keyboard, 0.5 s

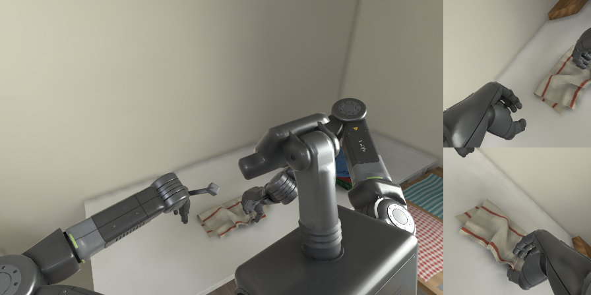R 75 650 625, -2 100 4, -55 -5 84, 30, tips 15 24 124, 21 69 125, 4 69 125, -13 68 122, -28 71 109. L -138 562 549, -1 100 5, 16 5 -99, 20, tips 15 -29 124, 21 -64 125, 4 -65 125, -12 -64 122, -28 -67 109. Base. Camera 675, -2 51 86, 100 5 0

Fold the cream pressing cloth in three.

R> r2 x2
